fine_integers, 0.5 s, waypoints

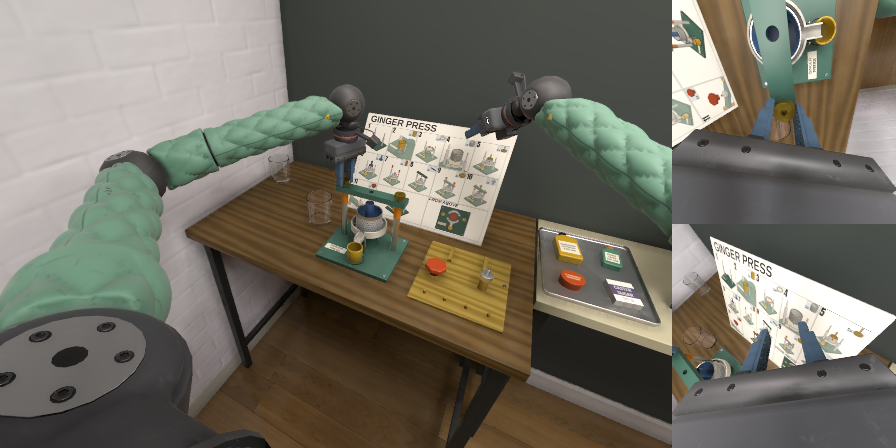R 1014 316 320, 42 68 -60, 85 -52 1, 39. L 746 563 199, 0 1 -100, -99 16 1, 27. Base. Head 41 35. Camera 133 66 610, 61 53 -58, 65 -76 0
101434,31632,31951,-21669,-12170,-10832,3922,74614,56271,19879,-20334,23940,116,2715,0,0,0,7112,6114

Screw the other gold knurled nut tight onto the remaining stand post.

101446,31636,31951,-21666,-12167,-10836,3922,74578,56122,19856,-4651,31023,74,2119,-6,-1,1,7110,6114
